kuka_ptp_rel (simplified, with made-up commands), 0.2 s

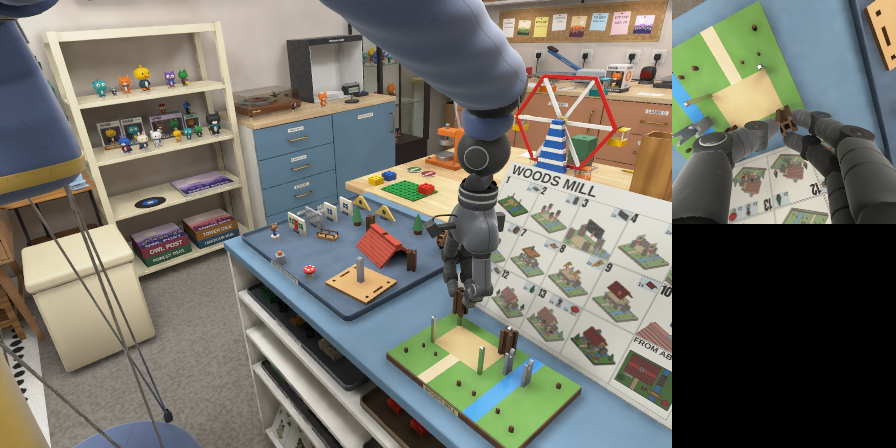R joints 90 86 -114 97 -65 -1 50, 556 -743 93, 2 5 -100, 63 78 5, 8, tips 0 -17 176, 15 18 178, -15 10 176. Torso joints 843. Camera -47 -1036 544, 63 64 -43, 69 -72 -7

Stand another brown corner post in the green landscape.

PTP_REL {A1 -0.48, A2 -0.21, A3 -0.13, A4 -0.24, A5 0.61, A6 -0.01, A7 -0.04}
GRIP(0.0)
